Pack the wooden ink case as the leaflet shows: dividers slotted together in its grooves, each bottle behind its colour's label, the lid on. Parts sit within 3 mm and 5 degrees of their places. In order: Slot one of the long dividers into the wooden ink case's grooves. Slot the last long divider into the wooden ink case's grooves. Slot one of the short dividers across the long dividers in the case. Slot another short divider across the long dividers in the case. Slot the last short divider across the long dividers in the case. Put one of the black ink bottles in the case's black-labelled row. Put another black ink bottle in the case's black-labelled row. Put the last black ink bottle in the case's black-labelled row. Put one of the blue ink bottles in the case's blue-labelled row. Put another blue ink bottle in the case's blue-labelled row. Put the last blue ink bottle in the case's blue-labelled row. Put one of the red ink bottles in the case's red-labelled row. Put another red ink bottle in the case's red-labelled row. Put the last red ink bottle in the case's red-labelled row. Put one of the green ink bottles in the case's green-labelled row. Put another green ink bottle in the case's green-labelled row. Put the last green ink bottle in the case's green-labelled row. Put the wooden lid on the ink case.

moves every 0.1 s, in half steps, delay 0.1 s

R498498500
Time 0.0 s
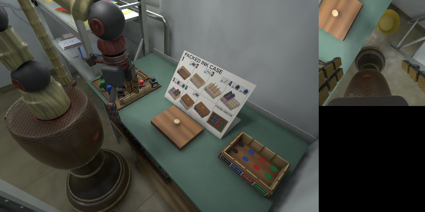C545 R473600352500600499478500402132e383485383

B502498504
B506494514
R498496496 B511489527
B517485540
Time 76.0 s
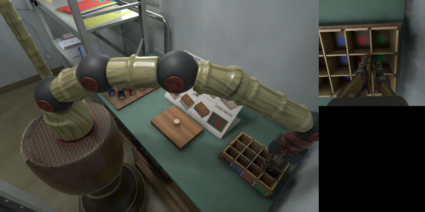C545 R610663325500600500566500425006e512558342

R496494502
R496488502
R496466502
R495440503
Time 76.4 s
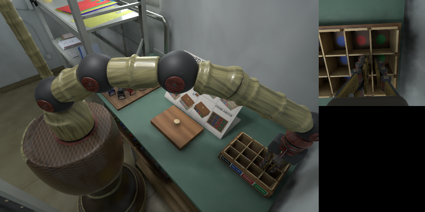C545 R610663325500600500566500425013e511557342

R483418515
R463416529
R438444551500502500500
R419478568502504501525
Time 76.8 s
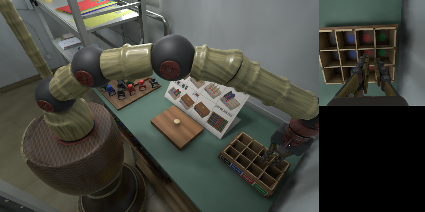C545 R606647329501600500566499425013e504541345

R410498576502504501500
R413498576502504501500
R410498576500504503500
R410498576500504503500
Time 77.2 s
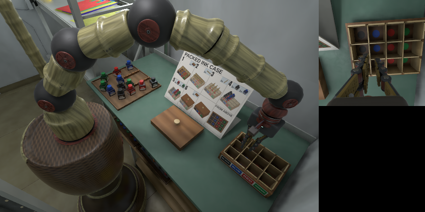C545 R588647345501600500563499423013e492525353

R410496576500504500500
R410496576502504501500
R410498576500504503500
R411498575500504503500
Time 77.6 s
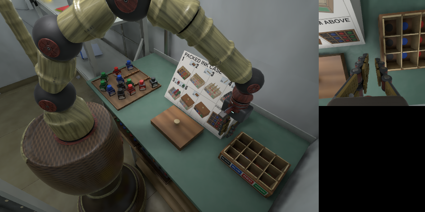C545 R569647361501600500561499421021e480515361

R413498576502504501500
R411496578502504501500
R413498579
R415498580502504501500
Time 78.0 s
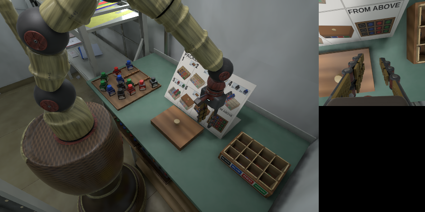C545 R550647378501600500559499419038e469508368

R419498581502504501500
R420498582500504503500
R424498585500504503500
R427498587502504501500
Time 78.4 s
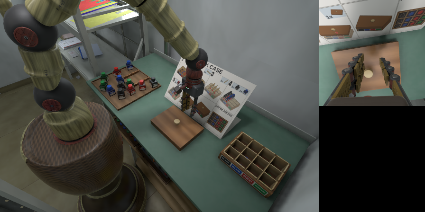C545 R533647396501600499557499418038e459504376

R428498589502504501500
R428498589503504503500
R433498592
R437498593502502501500
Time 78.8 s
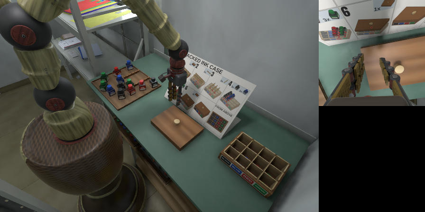C545 R518648415501600499554499416038e452502383

R439498595502504501500
R440498596502504501500
R444498598502504501500
R448498602
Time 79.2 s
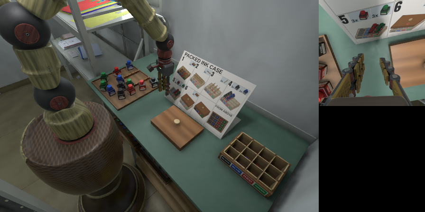C545 R505648436501600499552498415038e447502392

R453498603504504501500
R454498602
R457496604503504503500
R461496599502504501500
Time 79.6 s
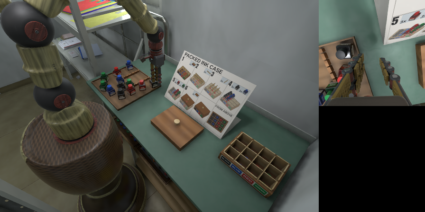C545 R494648458501600499550499413038e444505403

R473496578
R483498553
R491496524
hold
